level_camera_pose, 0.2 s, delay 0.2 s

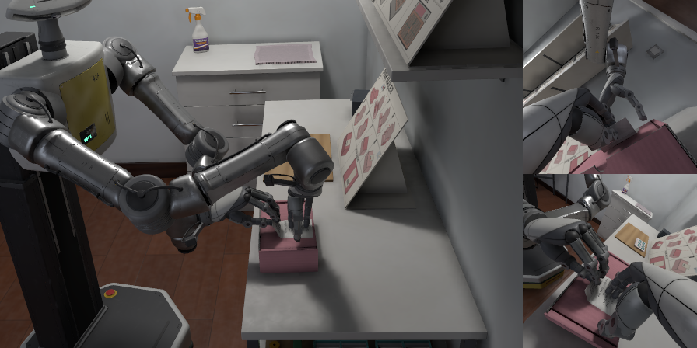R 44 774 1130, -8 99 -14, 1 15 99, 48, tips 13 18 134, 25 82 135, 7 82 134, -11 85 131. L -9 766 1161, 86 50 -2, -50 86 -4, 0, tips 18 -45 134, 25 -60 135, 7 -61 135, -11 -57 131. Base. Camera 1659, -2 48 88, 100 5 0
R511694532492599486501515599048t500500500i500500500m500500500r500500500 L498691540586550498450586496000t500500500i500500500m500500500r500500500 B500500500

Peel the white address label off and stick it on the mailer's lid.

R511698532491598483501517599059t499500500i499512501m500510504r499500500 L494691540587550497450586495005t499505500i500496500m500496500r500495500
